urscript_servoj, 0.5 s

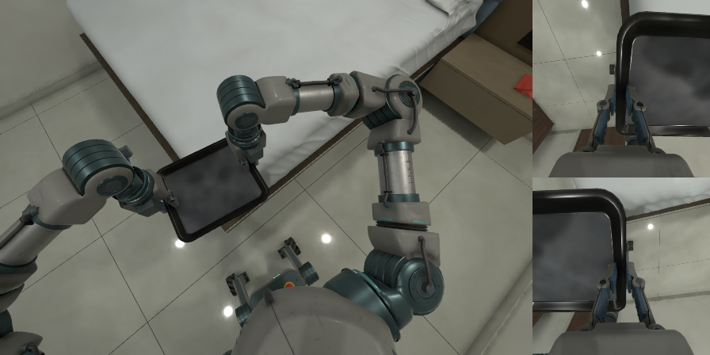R joints 125 35 -80 109 108 -103 78, 477 -115 874, -1 1 -100, 0 -100 -1, 15. L joints 126 36 -81 110 108 -101 76, 480 111 872, 0 -1 -100, -1 -100 1, 16. Torso joints 113. Base. Camera 256 -35 1370, 31 -18 -94, -51 -86 0
servoj([2.1775, 0.6123, -1.3958, 1.9107, 1.8902, -1.7907, 1.3539]) # right
rq_move(216) # right
servoj([2.1929, 0.6306, -1.4216, 1.9180, 1.8883, -1.7695, 1.3325]) # left
rq_move(213) # left
set_torso([0.113])
set_base([0.000, 0.000, 0.0000])

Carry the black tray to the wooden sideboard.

servoj([2.1790, 0.6134, -1.3973, 1.9137, 1.8914, -1.7975, 1.3462]) # right
rq_move(236) # right
servoj([2.1997, 0.6144, -1.4277, 1.9119, 1.8865, -1.7775, 1.3498]) # left
rq_move(234) # left
set_base([0.015, 0.156, 0.2039])
